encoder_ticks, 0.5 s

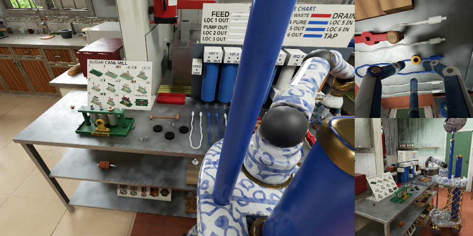R joints 31 71 -35 51 35 67 -20, 502 -442 71, -2 0 -100, 78 -63 -1, 44, tips 0 -30 146, 26 15 147, -26 15 146. Torso joints 581. Base. Camera -345 244 649, 80 8 -59, 10 -99 0
2397,2852,1654,2631,2443,2808,1820,44,0,-30,146,26,15,147,-26,15,146,581,0,0,2048

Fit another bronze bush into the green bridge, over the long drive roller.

2400,2871,1661,2631,2449,2778,1826,44,0,-30,146,26,15,147,-26,15,146,581,0,0,2048
